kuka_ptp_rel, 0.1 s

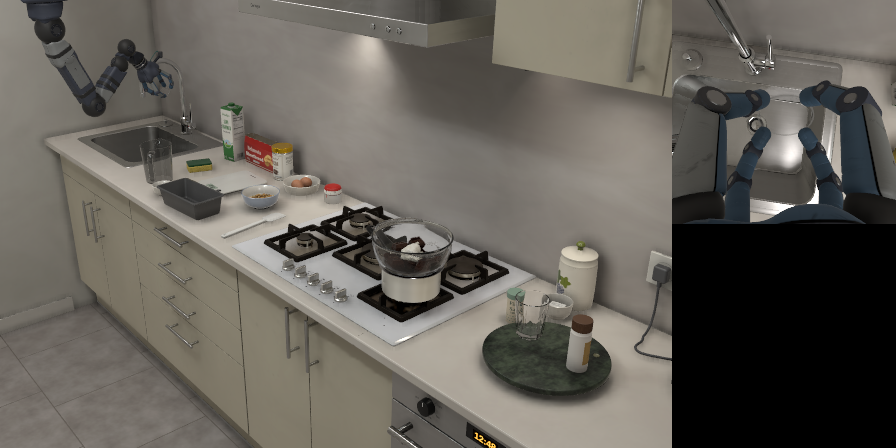R joints -20 17 129 1 -108 134, 436 158 1152, 58 22 -79, -28 -85 -44, 49, tips 0 -30 146, 32 -1 146, 0 35 146, -33 0 146. Torso joints 536. Base. Camera -335 -3001 1903, 41 82 -40, 89 -45 -1

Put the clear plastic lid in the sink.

PTP_REL {A1 -0.03, A2 -0.84, A3 -2.87, A4 -0.24, A5 0.48, A6 0.23}
GRIP(34.2)
